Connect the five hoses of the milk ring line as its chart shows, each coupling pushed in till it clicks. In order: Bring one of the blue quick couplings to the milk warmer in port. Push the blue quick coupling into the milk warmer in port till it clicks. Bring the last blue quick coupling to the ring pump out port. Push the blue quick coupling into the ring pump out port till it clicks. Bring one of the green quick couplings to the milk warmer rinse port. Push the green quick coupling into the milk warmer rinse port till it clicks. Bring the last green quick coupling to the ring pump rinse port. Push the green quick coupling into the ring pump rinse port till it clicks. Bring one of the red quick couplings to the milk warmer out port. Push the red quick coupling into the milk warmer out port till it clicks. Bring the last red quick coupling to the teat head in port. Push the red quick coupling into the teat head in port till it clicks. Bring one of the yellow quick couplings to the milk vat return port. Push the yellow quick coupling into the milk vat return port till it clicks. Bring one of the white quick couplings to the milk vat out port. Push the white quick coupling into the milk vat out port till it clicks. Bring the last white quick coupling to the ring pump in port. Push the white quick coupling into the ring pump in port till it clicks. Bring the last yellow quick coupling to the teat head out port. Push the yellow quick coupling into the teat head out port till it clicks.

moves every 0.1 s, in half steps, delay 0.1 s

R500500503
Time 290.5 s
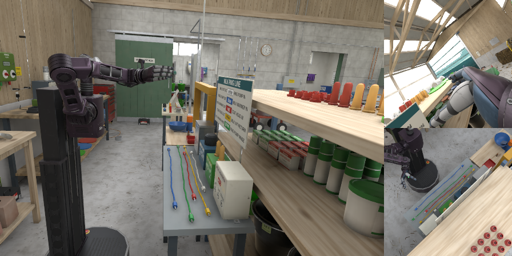C515 R478506496599507511513470406081t513490603i518589604m503590605r489590602l476588586e381508472

hold
Ri501500500r500491501l500498501
Rm501500500r500464495l502480506
Ri502500500m502500500r502446473l505455497
Rr502455456l506448474
Rl504465460
Rr501496480
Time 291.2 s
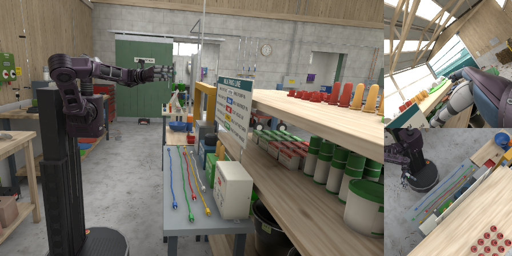C515 R478506496599507511513470406081t513490603i519589604m505590605r491537579l480545584e381508472

Rl500499487
Rr500500498l501500498
R500494503r500501496l500501497
R500486503r500501497l500501497e499488499
R499472504e500474497
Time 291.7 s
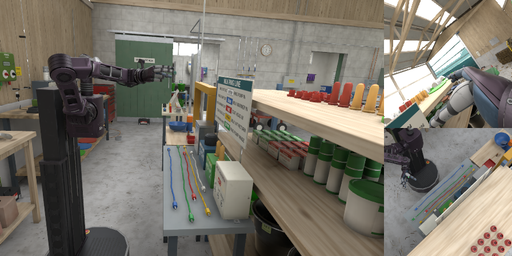C515 R478506496599507511513470406081t513489603i520589604m505590605r492533558l482532552e381507472

R499458504r500500499e500460497
R499448504e499454499
R499442501e496450501
R499446501e497452500
R500450503e499454499
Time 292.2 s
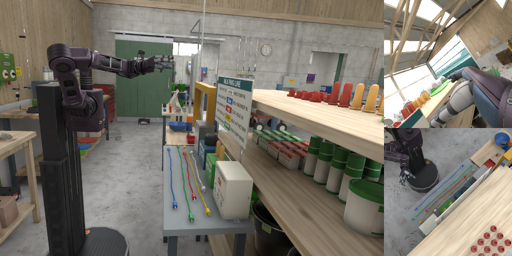C515 R478495496599507511513470406081t513489603i520589604m505590605r492534556l482533550e380498472

R500454503e500456497
R500454503e500456497
R500454503e500456497
R500456503e500456497
R500454503e499456499
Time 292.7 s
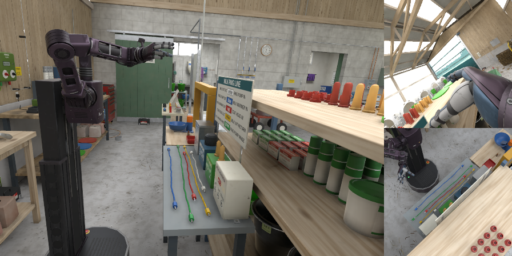C515 R478483496599507511513470406081t513489603i520589604m505590605r492534556l482533550e380486472

R500454503e499456499
R499454504e499456499
R499454504e500456497
R499460504e501458496
R500470503e503462494
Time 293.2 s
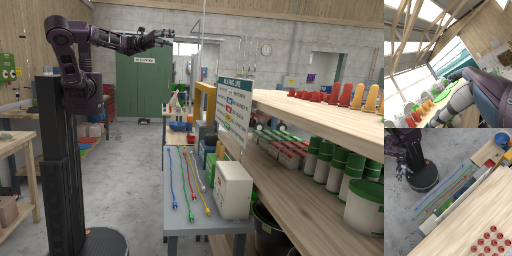C515 R478472496599507511513470406081t513489603i520589604m505590605r492534556l482533550e380475472

R500484503e501476496
hold
hold
hold
hold
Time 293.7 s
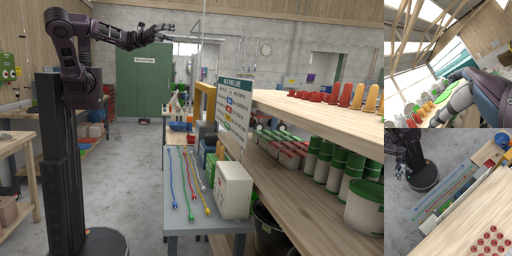C515 R478468496599507511513470406081t513489603i520589604m505590605r492534556l482533550e381469472

hold
R500498503
R501506499503500503500
R504524490511498508500e494508492
R508552480524494515500e491512486
R510582470540492522500e486518480
R507610465557492528500e486524475
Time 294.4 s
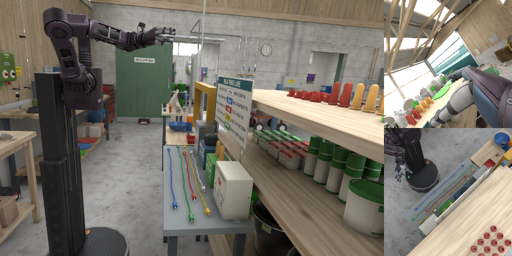C515 R478473494598511514516478404081t513489603i520589604m505590605r492534556l482533550e380470470

R501634465574494533500e483532469
R491654472594494536500e480538466
R480666486611498536500e477544463
R469666503628506536500e477550463
R463656520640514534500e480554463
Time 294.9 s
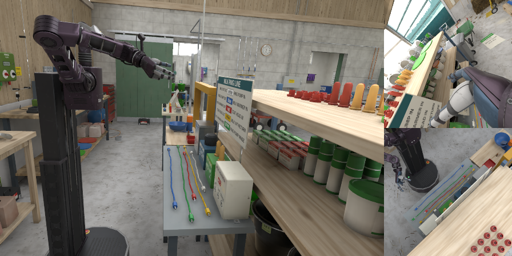C515 R478508486592521532518549415081t513489603i520589604m505590605r492534556l482533550e376479463

R462640536654524531500e481560465
R464620543664536530500e484566465
R471598541667550530500e488570469
R480582531666562531500e494574472
R489580514664574533500
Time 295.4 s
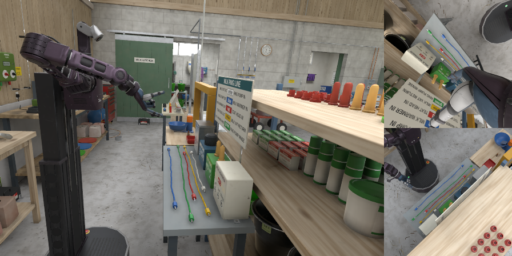C515 R469540493597502524491595529081t513489603i520589604m505590605r492534556l482533550e371494454

R496584496656582535500e501582476
R496596479645590538500e505582480
R487610468628592541500e511578489
R474626461611594544500e511562491
R459634462592592546500e516556496
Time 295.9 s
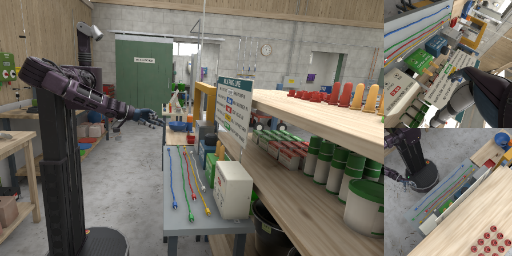C515 R467564488588537471532498595081t513489603i520589604m505590605r492534556l482533550e372513449

R443634467575590546500e518548498
R432626475557582545500e518542501
R426610484541570541500e517536503
R428594488529558537500e514530503
R438570492519546530500
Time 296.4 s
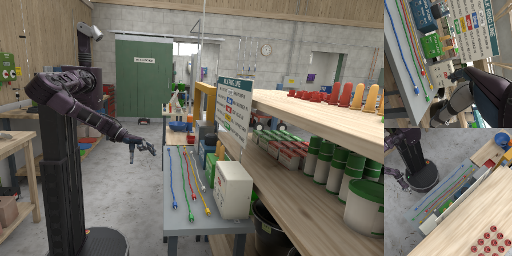C515 R451598480538584462590476537081t513489603i520589604m505590605r492534556l482533550e377525449

R450548496512534523500
R467528499506520514500
R486512500501508507500
R497504503500502503500
R500500503
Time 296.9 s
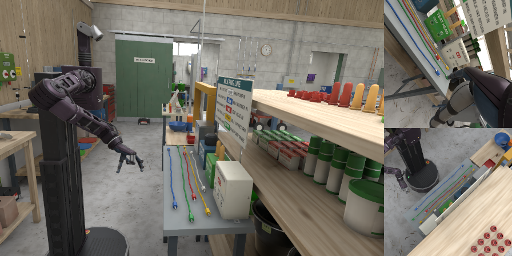C515 R440609479513593464599490510081t513489603i520589604m505590605r492534556l482533550e379529449

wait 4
R500498503
R501498504
hold
hold
hold
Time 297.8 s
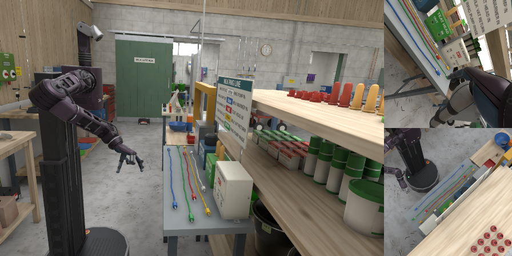C515 R440609479513593464599490510081t513489603i520589604m505590605r492534556l482533550e379530449

B502500500
B511499502
B526499504
B540499506
B550498507
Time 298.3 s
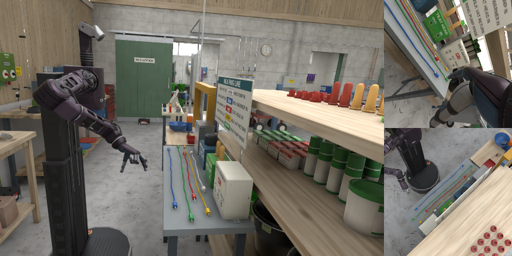C515 R446609480514593464599490511081t513489603i520589604m505590605r492534556l482533550e385530449

B556497508
B557498508
B552498507
B545498506
B533499505
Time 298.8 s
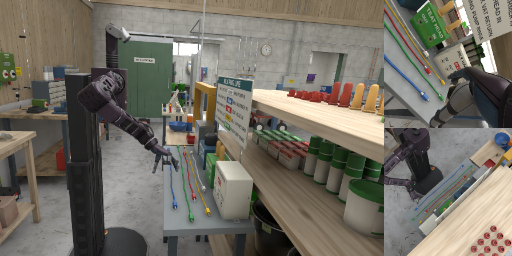C515 R480610485514593465599491514081t513489603i520589604m505590605r492534556l482533550e417530452

B519500503
hold
hold
hold
hold
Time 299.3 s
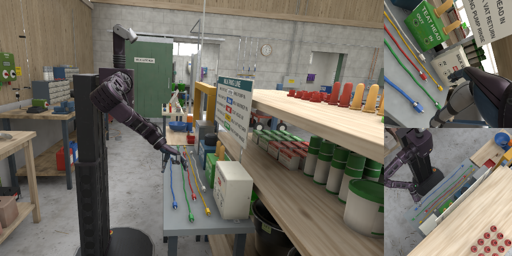C515 R486609486514593465598490514081t513489603i520589604m505590605r492534556l482533550e427529453

hold
hold
hold
hold
R493524493t500504501i500495501m500495500
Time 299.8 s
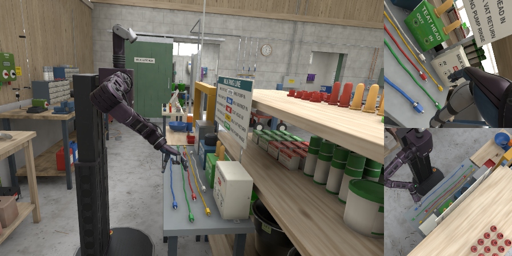C515 R487609486514593465599490514081t513489603i520589604m505590605r492534556l482533550e427530453

R487548485t500512501i500485501m500488500
R484558482497500500500t500511501m500488500
R489550486t500513500i500489500m500488500
R493532493t500511500i500489500m500488500
R496512499t500512500i500488500m500488500
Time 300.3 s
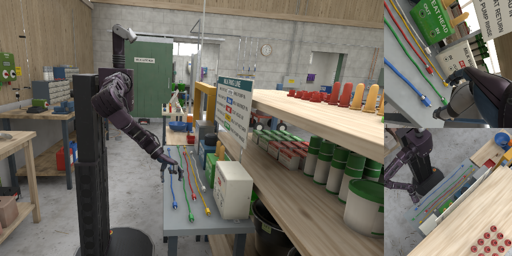C515 R484620482514592464598490514058t513503605i520573605m505575605r492534556l482533550e428534454

Rt500513500i500489500m500488500
Rt500506500i500498500m500498500
Rt502524495i499489498m500489497r500500498l500500499
Rt500503500i500497500m500495500r499500500l501500500
Rt500502500m500498500r500500501
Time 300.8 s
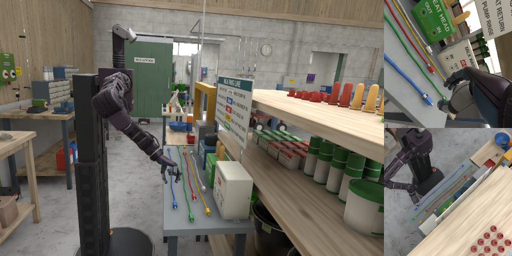C515 R484621482514592464598490514024t513524603i519559605m505561604r492534555l482533550e428535454

Rt499493502m500500502r500500501l500500501
R506520497496502499500
R513548493490502499500m500499500
R518572487484502499500
R520578486483502497500
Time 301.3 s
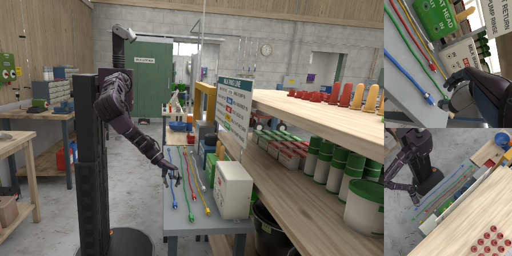C515 R485627481515590460599490514027t513519605i520559605m505559606r492534556l482533550e429539455

R517572483487502499500
R513558482
R508546480497500500500
R504538482
R503524489
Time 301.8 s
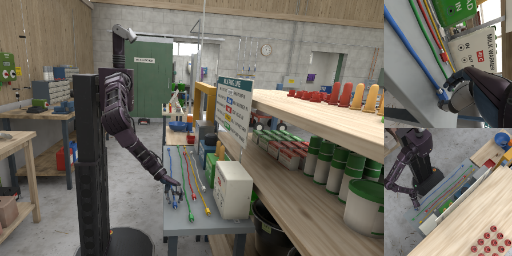C515 R489642475515587453599491514027t513519605i520559605m505559605r492534556l482533550e433552460

hold
hold
R501504499t502503500i500497500m500498500
Rt502506500i500495500m500495500
hold
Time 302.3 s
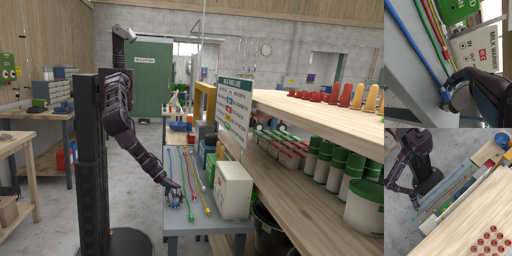C515 R489644474515587453599490514026t511520605i520558605m505558605r492534556l482533550e433553461

Rt501506500i500494500m500495500
Rt501505500i501494500m500495500
R497504500t501500500i500494500m500499500
Ri500492499
Rt500508498i500495498m500497498
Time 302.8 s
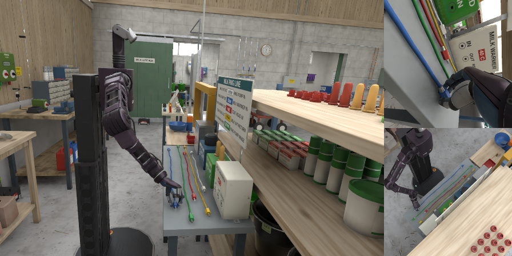C515 R490643474516587453598489514018t513524605i520555606m505554606r492534556l482533550e433553461

R496502501t501518495i499491497m500492497r500500498l501500498
R496498501t502526490i498488495m499489495
R494486503497492503500t503525490i498486495m499488495r500500497
R497472506494482503500l501500498
R497468509494472503500t502516494i499491497m500491496r500500498
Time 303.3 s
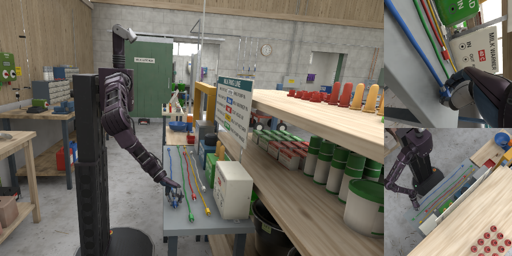C515 R489642474516587453598491517013t513527604i520553605m505553605r492534553l482533548e433552460

R499472510493466504500r500500498l501500498
R499476510493462504500t501516494r500500498l500500498
R502478510490462504500m500491497r500500498l500500498
R503482511490462504500
R509486514492462503500r500500498l500500498
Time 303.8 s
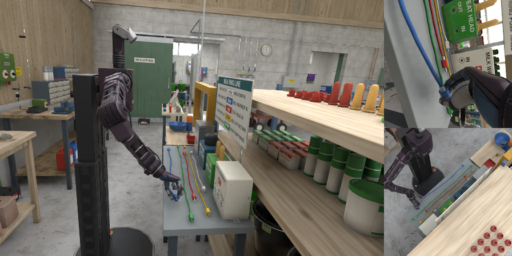C515 R490636476528584453589496546014t513527604i520553605m505553605r492533551l482533546e431545457

R516490513493462504500
R521492513493460504500
R524494515490460504500
R524496515490462504500r500501499l500501499
R527496515492462503500
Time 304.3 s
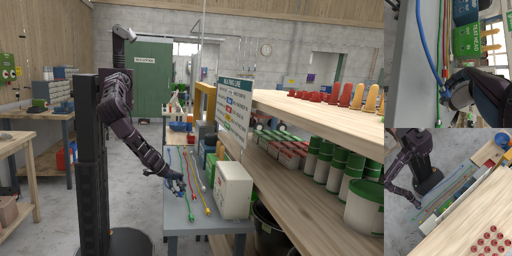C515 R494634479540582459568504573014t513526604i520553605m505553605r492533549l482533544e431542456

R527496515493462504500
R528496517493462504500
R526496517492462506500r500501499l500501500
R527496515490460504500
R527496515492462503500
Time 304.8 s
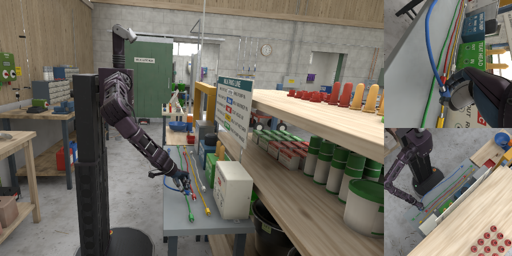C515 R501633483549581468541512591014t513527604i520553605m505552605r492535548l482534543e434542457

R528496517492462503500
R528496517490462504500t500517494r499501499
R528494517492462506500e523510511
R527494515492462506500
R526496514492462506500
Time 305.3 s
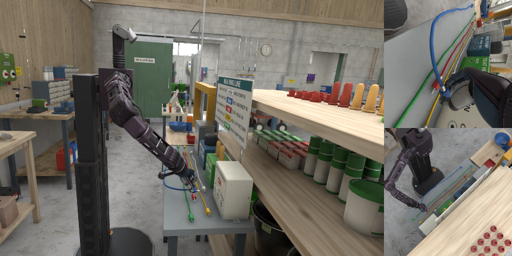C515 R509632487555581479508519598014t513527604i520554605m505552605r491536547l482535543e440543460

R530496515492464503500
R537498517492468503500
R545498517494472503500
R551500514497482503500
R547502509t499516494
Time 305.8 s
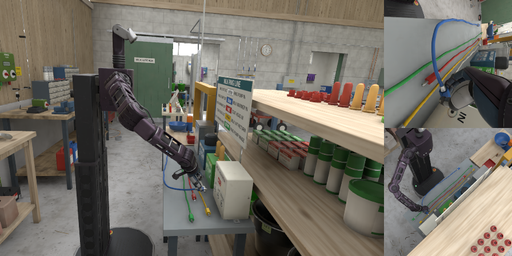C515 R518632490557582490481525595014t513527604i520554605m505552605r491536547l482535543e447548464

R530502507
hold
R500498503499500499500
hold
hold
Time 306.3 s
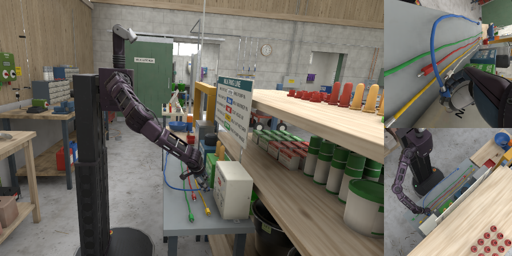C515 R523633491557582490479526594014t512527604i520553605m505553605r491536547l482535543e452551469

R503498500500500497500
R507496501
R509496503500500497500
R509496503
R511498503
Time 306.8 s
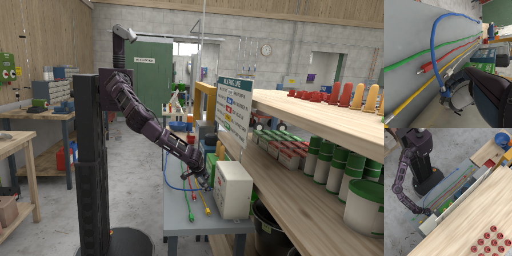C515 R525632491559580490480526594014t512527604i520553605m505553605r491536547l482535543e453551469

R516498504
R517498506499498501500
R516498504499494501500
R517498503499494501500t500517494i499490497m499490495
R520498503500496500500t500519494i499489497m499489495
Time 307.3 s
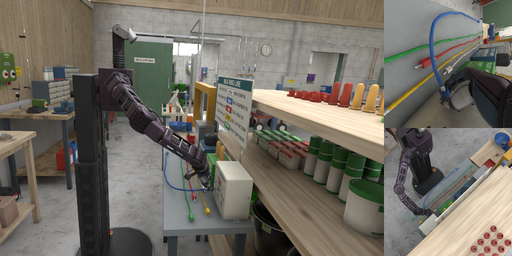C515 R528632492558581492477526594013t513527604i520553605m505553605r491536547l482535543e456553472

R518498504500498500500t500521492i498488496m499488494
R514498503t499521492m500487494
hold
Ri498488496
hold
Rt499511496i499494498m499493497
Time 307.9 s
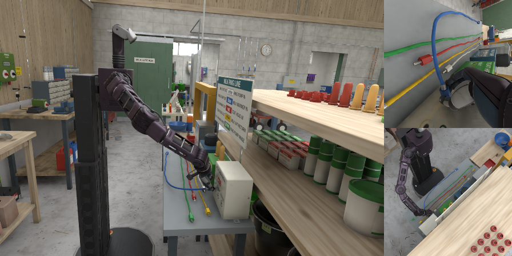C515 R530632492558581492476526593012t514528604i521553605m506553604r491536547l482535543e457553474

R503498500t499500500i499500500m499500500
R492500500499502499500t500498500i500502500m500502500
R473500499500506497500t500496500i500504500m500504500
R459500499500510497500
R456498499500510497500
R466498500501508499500t500499500
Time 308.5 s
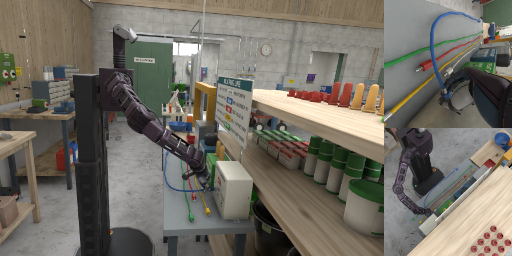C515 R525632491559580490481527594021t514524604i521557606m506557605r491536547l482535543e454551470

Rt499498500m500499500r500500501l500500501
Rm500500501r500498505l500499503
R500500503i499500500r500499504
Rr500498504l501499504
Rt499499501r500499504l500500503
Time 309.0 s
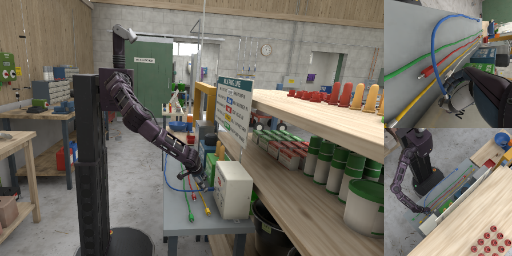C515 R522633491559580489483526595023t513522604i520558606m506557605r491534551l481534546e450550467

Rm499500500r500500504
R497498503
Rr500500502l501500501
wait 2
R499500504t500507500i500494500m500494500l500499501
R499500507l500499501
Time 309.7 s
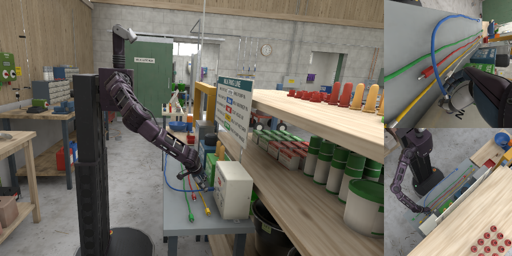C515 R522632491559580489483526595024t513521605i520558606m505558606r491533556l482534549e450550467

Rt500507500i500494500m500494500
Rt500507499i500494499m500494499
Rt500506500i500494500m500494500
Rt500506500i500494500m500495500
Rt500500499i500494500m501500500
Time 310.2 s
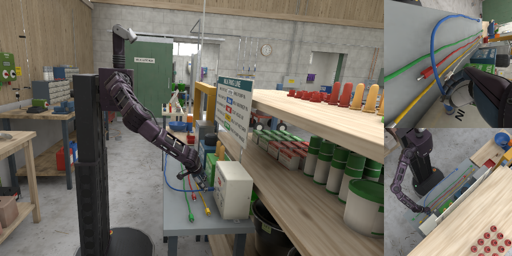C515 R522633492559580489483526595007t513530605i520550606m505549606r491533556l482533550e450550467

R500500503i500492499m500501499
R500500503i499491498
Ri499491498
R503496497t500511497i498493497m500496498
R504492493r500501499l500500499
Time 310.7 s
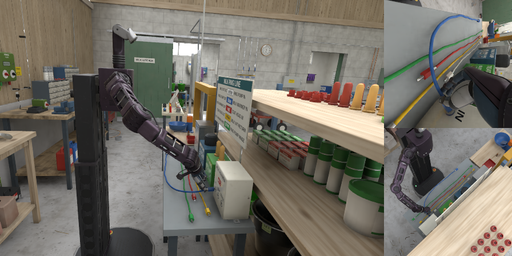C515 R521633492558580489483526595007t513527605i521545606m505549605r491533556l482533550e450550467

R507492496i497495498m500496499r500501498
R511496500
R517498503
R525496503l501500499
R530496504
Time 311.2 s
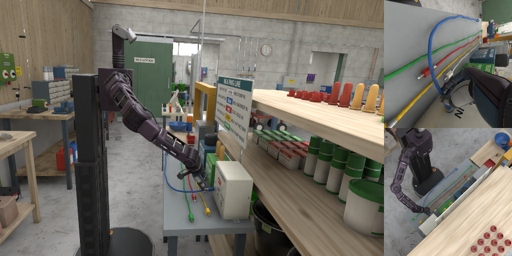C515 R522632491558581489483526595004t514530605i521547607m505547605r491534554l482533549e451550467

R535498504i498491497
R540498505
R544498504
R541498504t499510497i497490497m499496499r500500499
R537498503t499512496i497489496m499495498
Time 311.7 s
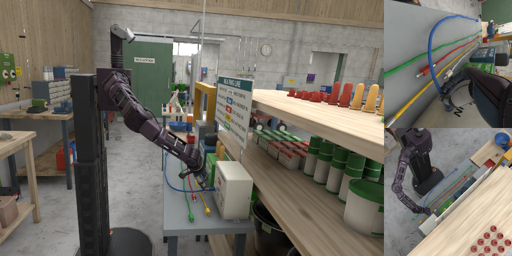C515 R523632491557582489482525595005t515531604i522548607m506548604r491534554l482533548e453551469

R525500503t499513496l500501499
R506502497t499513495i496487495m499493498r500500499
R504502499t499514495
hold
Rt498508497i496490496m499495498
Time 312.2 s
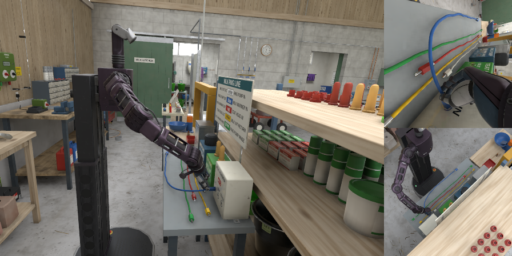C515 R524631492558581489482526595004t515532604i523548607m506548605r492534552l482534547e452551469

Rt498506498i496490497m499496499
hold
R508502500499500499500
hold
hold
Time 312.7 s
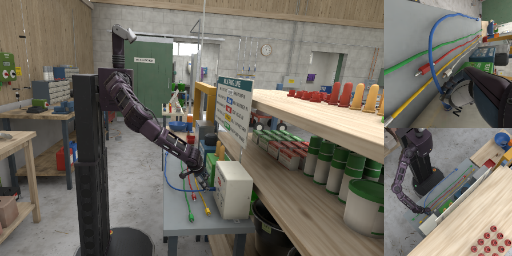C515 R524631492558580489482526595004t515531604i522548607m506548605r492534552l482534547e452550468

hold
R503500500i497491497r500500501l500500501
R499498501t499501499i498497498m500501499
R499498501t498493500i499506499m500508500r500500502l500499502
R496494501500500500500t498488500i499511498m500511500l500499502
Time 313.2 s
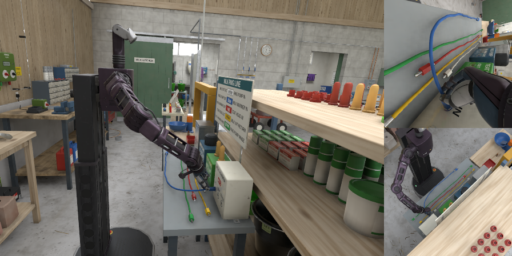C515 R524631492559580489483526595005t514531604i521549607m505548605r492534553l482534548e452550468

R484474502503504503500t499487501i499511499m500510501r500500502
R473454502507510504500t500493500i500508499
R470454505511518508500i500503500
R472466509517524511500m500501500
R475480512520528514500i500499500
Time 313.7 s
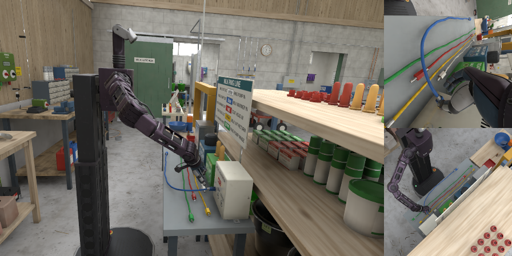C515 R519624492554583488490520597027t513520604i520560605m505559605r492534555l482533550e448544463

R479484513520530514500
R477488514520530514500
R476488516520532514500
R475490514521532515500
R475490517523530514500
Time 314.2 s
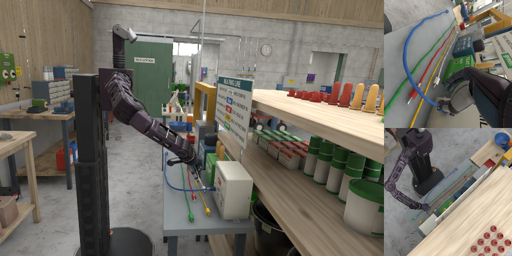C515 R513621495541591491515503599027t513519604i520559605m505559605r492534555l482533550e443541460

R472492520521530513500
R472494523520530514500
R471496524520532514500
R468496527521530515500
R466498526520530514500
